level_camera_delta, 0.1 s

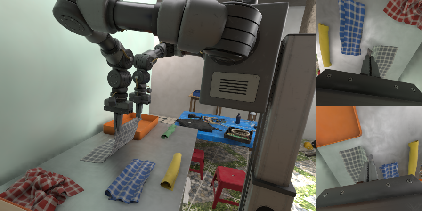R -87 262 899, -1 100 0, 95 1 -30, 2. L -152 262 686, -2 100 1, -96 -2 30, 2. Base. Camera 452, 2 21 98, 100 -8 0

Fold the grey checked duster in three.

R507504499500500499498 L507504499499500499498 B500500500
